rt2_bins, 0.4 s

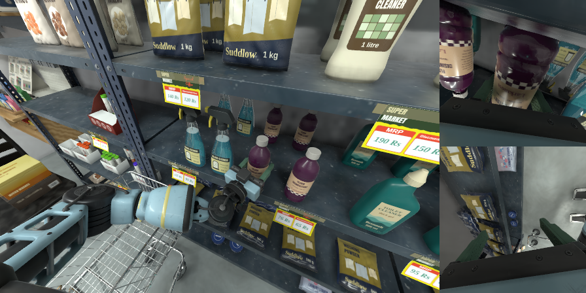R 273 -332 649, 49 20 -85, -87 9 -48, 110. L 584 -51 986, 84 -52 16, 53 85 -2, 64. Base. Head 10 39. Camera 175 15 1371, 76 14 -63, 17 -98 0

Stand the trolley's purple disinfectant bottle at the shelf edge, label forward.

0 128 128 128 128 128 128 0 134 125 119 129 124 125 146 128 128 128 128 128
